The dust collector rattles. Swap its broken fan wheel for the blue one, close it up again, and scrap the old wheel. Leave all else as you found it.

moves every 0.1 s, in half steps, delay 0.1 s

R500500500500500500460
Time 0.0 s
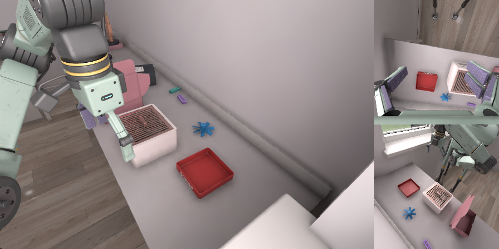C540 R464569323500600500430500572120e401544376

R500502507500496500460
R501504520500488500460
R500508534500478500460
R500512549500468500460
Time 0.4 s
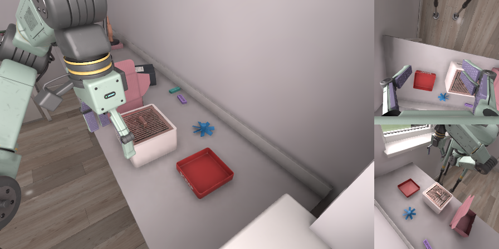C540 R464570325500600500427500568102e400545377

R501516557500462500500
R501516562500460500500
R502516560500460500500
R500516559500462500500e462500498
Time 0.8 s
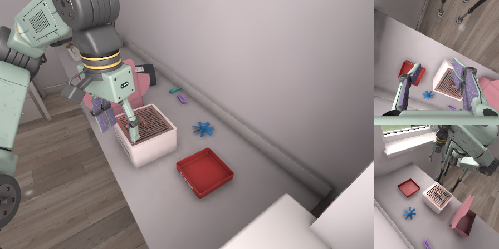C540 R464573337500600499411500546066e393546378

R501516557500462500500
R500514559503462500500
R501514562503462500500
R502514560500462500500
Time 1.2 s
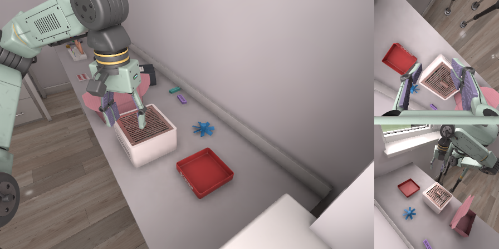C540 R465576349500600500402500520066e385547378

R502516560500460500500
R500516559500460500500
R500516559503462500500
R502516560503462500500
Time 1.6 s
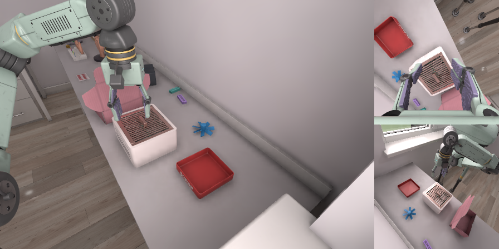C540 R465579362500600499400500492066e381547377

R502516560503462500500e498520510
R500514559500462500500e500526514
R501516557500462500500
R501514557500462500500
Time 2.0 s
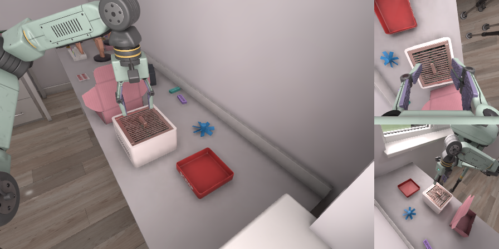C540 R465583374500600500406500465066e380550379

R500514552501466498500
R500510542501474498500
R500506524502484501500
R501502508502494501500
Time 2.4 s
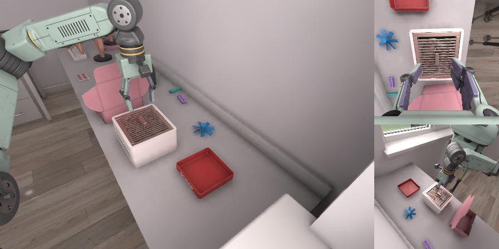C540 R465585384501600500417500445066e379551379

hold
hold
R498502499500500500463
R497510500
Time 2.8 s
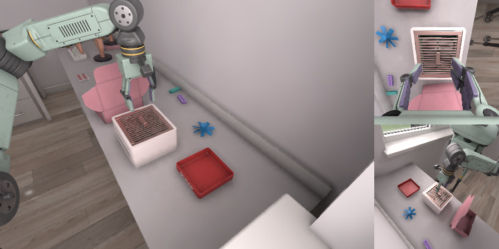C540 R465585385500600500417500444066e379550378

R497522500
R497544500
R496562499
R494568501
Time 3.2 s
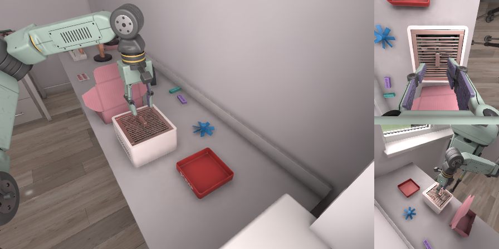C540 R465592385500600500418500443043e378553379

R497558500
R498542499
R500526500500500500471
R500514500
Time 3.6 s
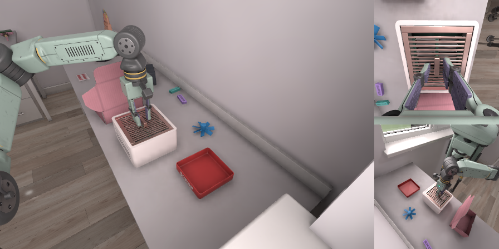C540 R464603385500600500417500444029e376558381

R500508500
hold
hold
hold
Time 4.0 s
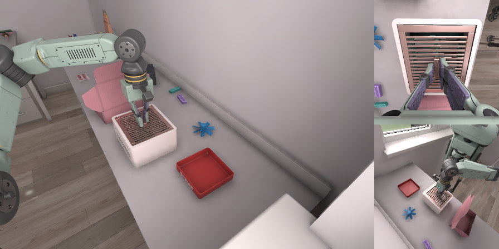C540 R464604385500600500417500444012e375559382

hold
hold
R500488500
R501474498
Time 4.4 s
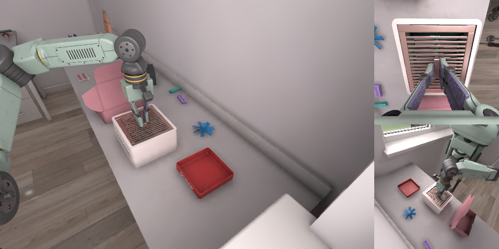C540 R464604385500600500417500444011e375559382

R507458483
R515452464
R528466436
R538486412e544496507
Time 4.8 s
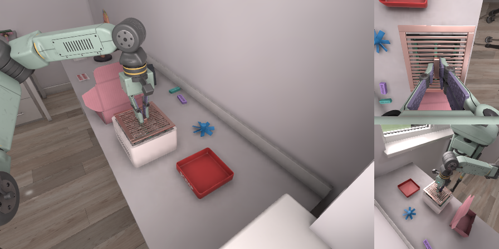C540 R466596380500600500418500443011e377555381

R544496396e555500509
R543500393e561496506
R542500395e570504508
R543502393e577504505
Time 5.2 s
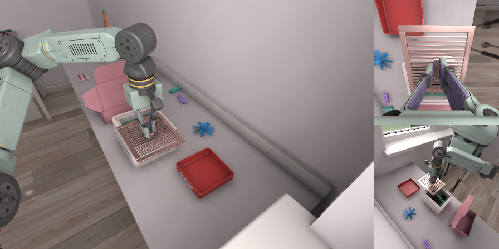C540 R475595359500600501418500443011e388553381

R545510397e577498498
R542518398e586508499
R541532404e584516498
R539546406e583514493
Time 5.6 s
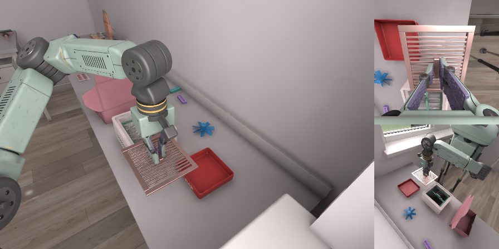C540 R484598337500600500417500444011e405554382

R536552410e588530493
R535556415e587536490
R532570427e574532488
R524580441
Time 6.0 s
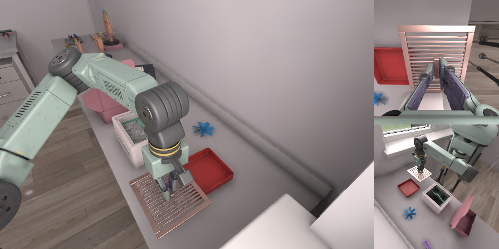C540 R492610318499600500417500444011e424559380

R513572468
R504560491
R500542503
R499528502
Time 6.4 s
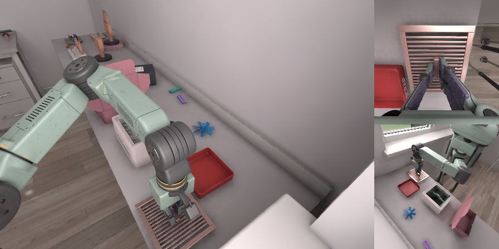C540 R494624312500600500417500444011e433564378

R499514502
R500504500501500498518
hold
hold
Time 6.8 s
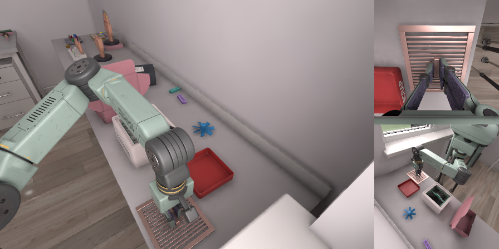C540 R494627312500600500417500443014e433566379

hold
hold
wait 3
R500490500
R500476503
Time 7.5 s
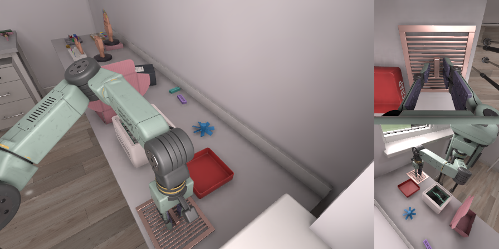C540 R494627312500600501417501444029e433565379

R495454514
R489440529499500502537
R477440554
R469450576
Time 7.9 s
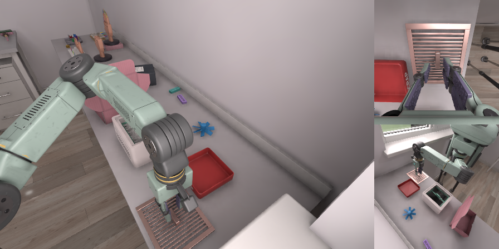C540 R493618315500600500417500444030e429562379

R464456587
R464454590
R461454590
R463456591
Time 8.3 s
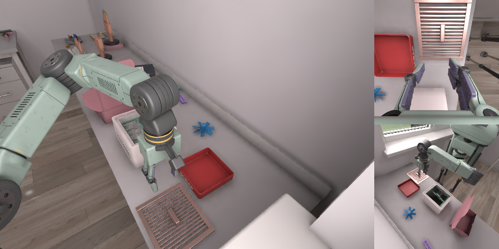C540 R486608332500600500417500444059e413562384

R462460593
R463466591
R461474594e431498501
R459484596e427486493
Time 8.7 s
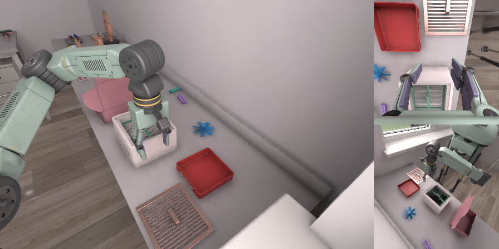C540 R478599351500600500417500444066e398564386

R461490597e433496495
R462496596e443508497
R464500590e448494490
R466502579e453484487
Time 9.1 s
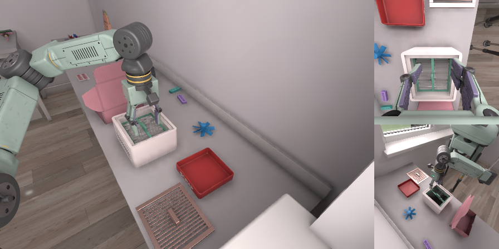C540 R470597371500600500417500444066e385564386

R477500554
R485500536
R494500515
hold
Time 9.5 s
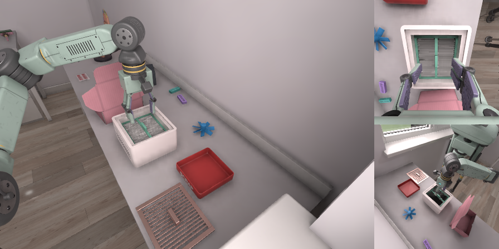C540 R464597384500600500417500444066e378562384

hold
hold
hold
R500512500500500500460
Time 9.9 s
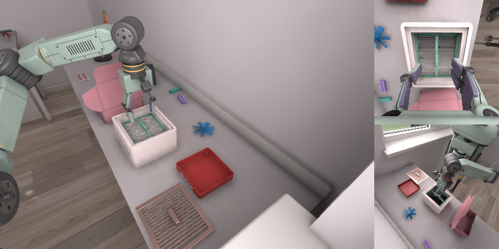C540 R464597385500600500417500444066e378562384

R500528500500500500460
R500550500500500500460
R500558500500500500464
R499550502
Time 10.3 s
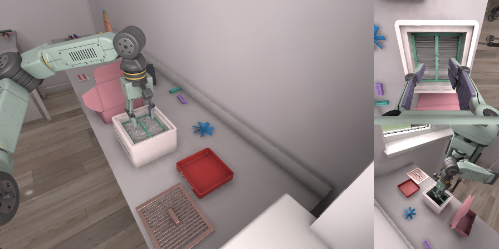C540 R464604385500600500417500444050e377565385

R500534500500500500460
R500516500500500500463
R500508500
hold
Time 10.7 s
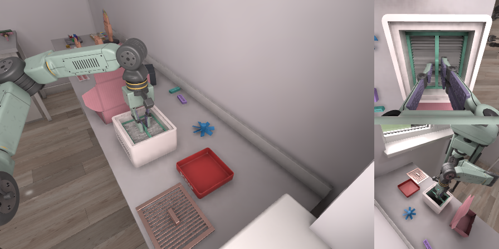C540 R464610385500600500417500444014e376569386

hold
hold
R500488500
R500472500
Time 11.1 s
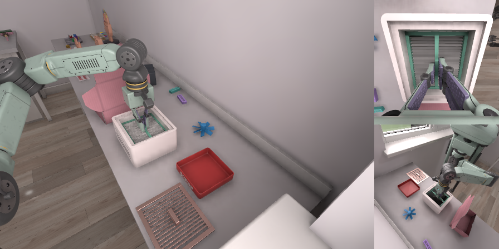C540 R464610385500600500417500444007e376569386

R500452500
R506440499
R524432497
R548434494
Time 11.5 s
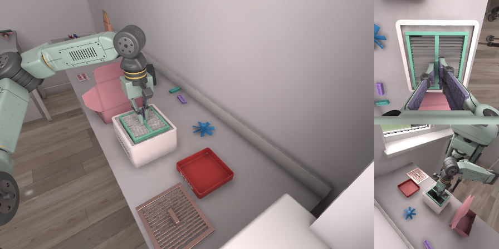C540 R465600385500600500417500444008e377565385

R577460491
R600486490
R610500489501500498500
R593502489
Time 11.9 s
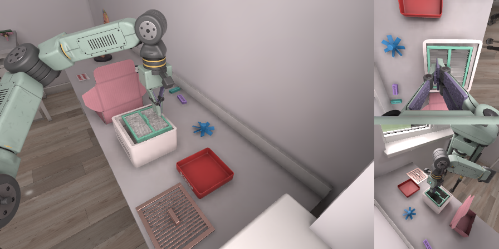C540 R482593383499600500417499444000e393559384

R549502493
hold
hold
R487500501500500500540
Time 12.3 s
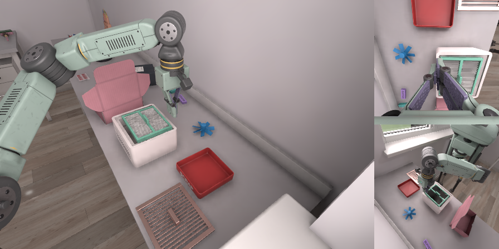C540 R491593382500600500417500444000e405558384

R471502504500500500540
R443504509500500500540
R419506511500502500540
R406508512499502502540
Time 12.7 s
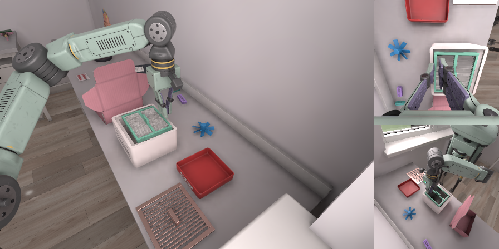C540 R483593383500600500417500444013e398558384

R409508512499502502540
R438514508499502502539
R466520503499500502532
R489516502
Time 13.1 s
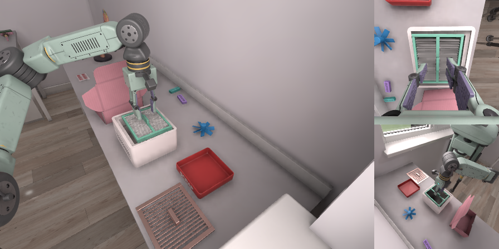C540 R467596385500600500417500445049e382561384

R497504500500500500500
hold
hold
hold
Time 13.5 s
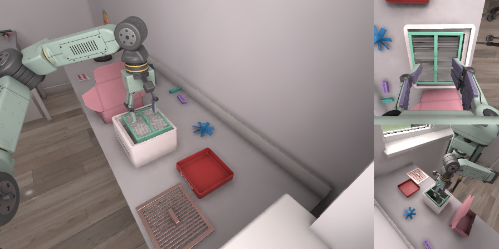C540 R466597385500600500417500445067e380562384

R502510501500500500460
R504520501500500500460
R504526501500500500460
R502522501500500500460
R499514502500500500460
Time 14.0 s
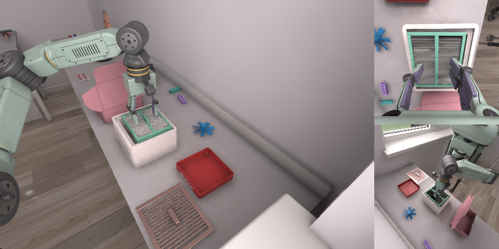C540 R467600385500600500417500445056e380564385

R500504500500500500460
R500500500500500500461
hold
hold
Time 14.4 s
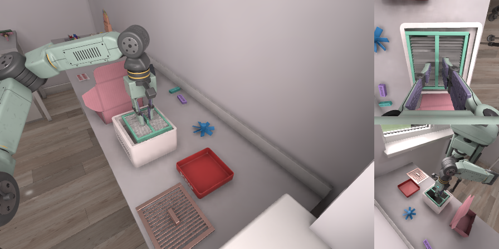C540 R467602385500600500417500445021e380565385

hold
hold
R500488500
R503476500
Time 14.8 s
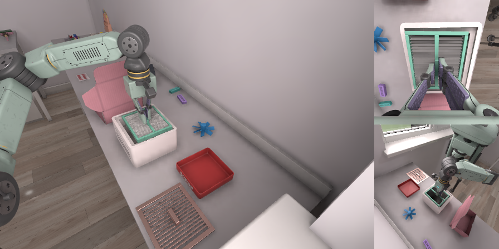C540 R467602385500600500417500445007e380565385

R517460497
R537452496
R569466492
R597486487
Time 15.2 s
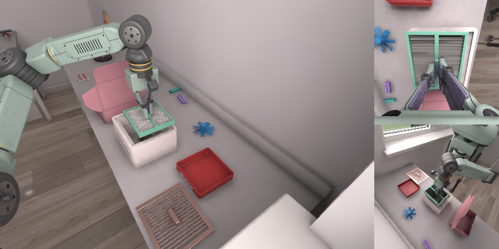C540 R470595385500600500417500445007e384561384

R610500487
R612500486
R610500487
R614502487501498498500
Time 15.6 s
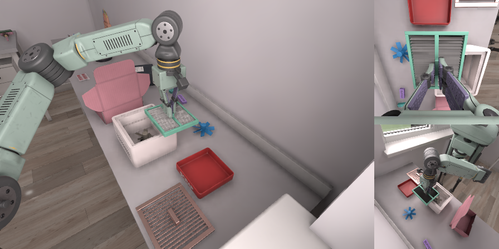C540 R491593382499600500417499445007e405558384

R611508488
R611518488
R608532488
R603546489
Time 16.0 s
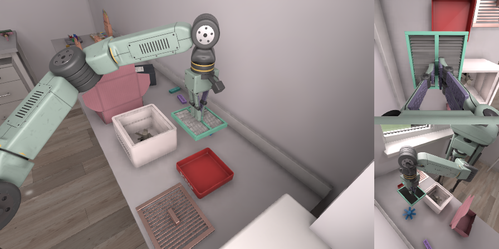C540 R514594379499600499417499444007e428559378

R597556490
R590564490
R576576492
R559582495501498498500
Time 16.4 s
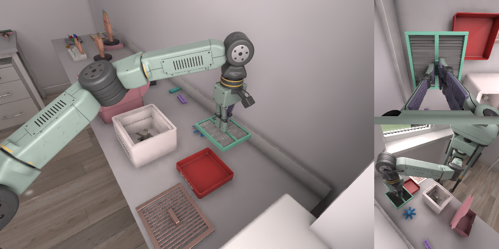C540 R535605377499600499417499444007e448565369

R533576499
R513564499501500498500
R502546501
R499530502
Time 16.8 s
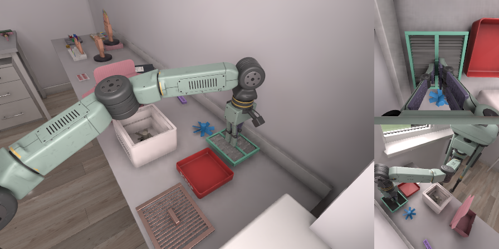C540 R543620376499600500418499443007e454573367

R499514502
R500506500500500500518
R500502500
hold
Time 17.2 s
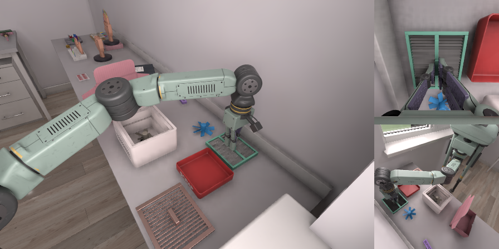C540 R543624376500600500417500443007e454575368

hold
hold
hold
hold
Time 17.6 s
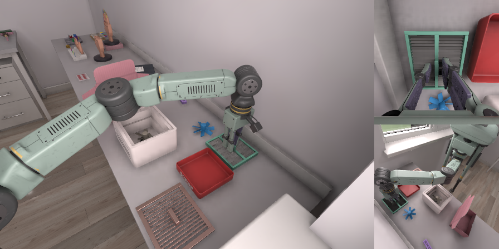C540 R543624376500600500417500444025e454575368

hold
R500488500
R497474500
R487452501
R471436504500500500540
R444434507500500500540
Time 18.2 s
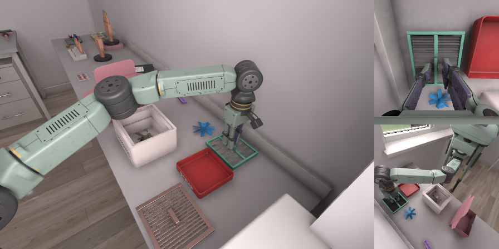C540 R542619376500600500417500444025e453572368

R420442510500500500540
R405446509
R403446510
R403452510
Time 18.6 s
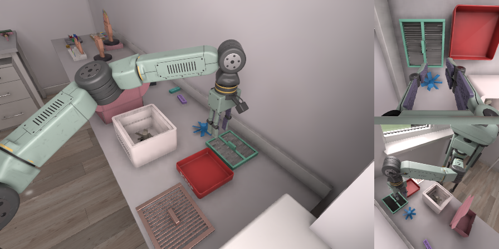C540 R527606378500600501417501444046e439565375

R399460512
R397472511
R394482511
R392492512
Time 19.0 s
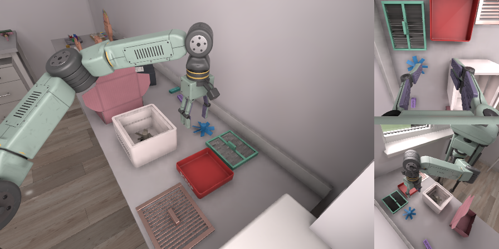C540 R507598380501600501417501444065e419560382

R390498511
R393500510
R392500512
R402500512
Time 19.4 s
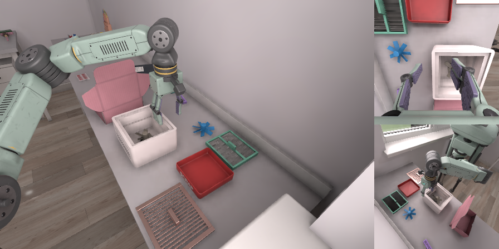C540 R484597382500600501417501444065e397560385

R415500509
R439500506
R461500504
R482502502
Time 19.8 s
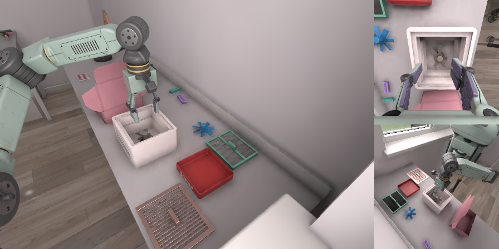C540 R467597384500600501417501444065e380562384

hold
R500500500
hold
R500502500500500500473
R500512500
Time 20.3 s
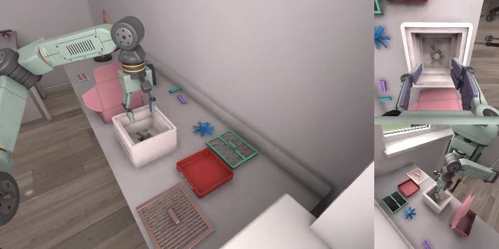C540 R464597385500600500417500444065e378562384

R500528500
R500554500
R499576502
R499584502
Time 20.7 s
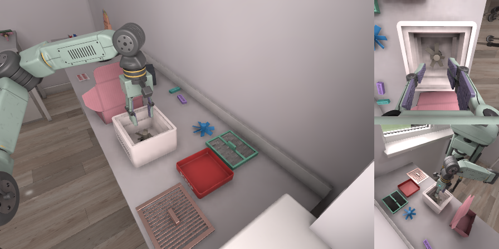C540 R464602384500600500417500444046e377565385

R500574500
R501552498
R501532498500500500462
R500516500
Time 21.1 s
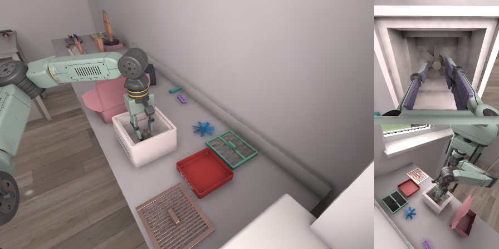C540 R464618385500600500417500444038e375572386

hold
R500502500
hold
hold
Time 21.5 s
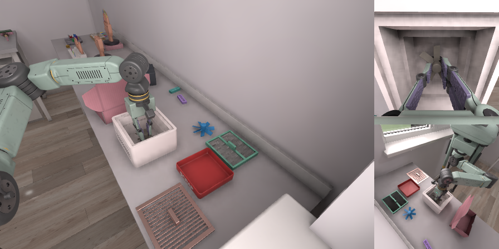C540 R464620385500600500417500444021e375573387

hold
hold
R500494500
R500488500
